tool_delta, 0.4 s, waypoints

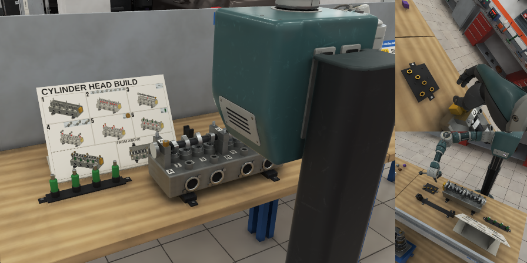R 320 438 1237, -1 100 0, 83 1 -55, 29, tips 15 24 125, 23 69 125, 7 69 126, -10 40 66, -21 39 59. Base. Camera 640, 1 42 91, 100 -3 0

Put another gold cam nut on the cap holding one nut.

R548518579500501472500t500500500i500501500m501500500r500500499l500500500 B500500499
